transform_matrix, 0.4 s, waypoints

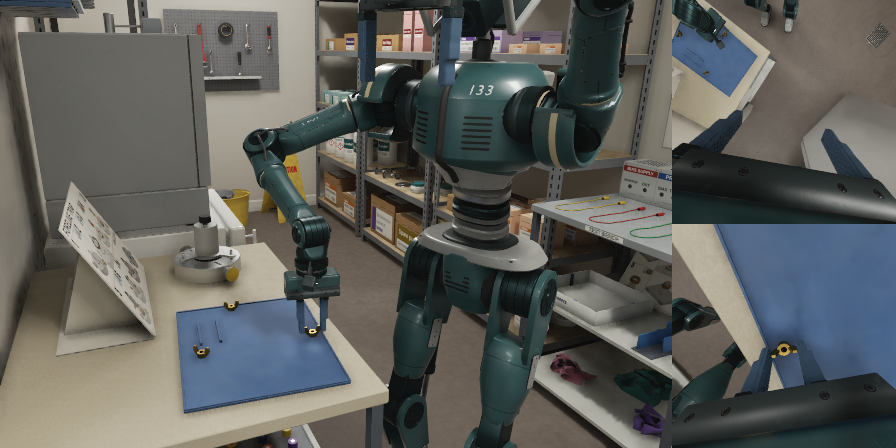R 366 -152 31, 1 1 -100, 84 -54 0, 35. L 520 190 564, 0 0 -100, 0 100 0, 110. Base. Camera 1070 621 594, -67 -67 -31, -71 71 0
right matrix: 0.538 0.843 0.007 0.366 0.843 -0.538 0.013 -0.152 0.014 -0.001 -1.000 0.031; gripper: 0.035
left matrix: -1.000 -0.001 0.002 0.520 -0.001 1.000 0.000 0.190 -0.002 0.000 -1.000 0.564; gripper: 0.110
base: 0.000 0.000 0.000

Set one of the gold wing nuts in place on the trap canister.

right matrix: 0.134 0.991 0.002 0.340 0.991 -0.134 0.016 -0.285 0.016 0.000 -1.000 0.082; gripper: 0.023
left matrix: -1.000 -0.001 0.002 0.520 -0.001 1.000 0.001 0.190 -0.002 0.001 -1.000 0.564
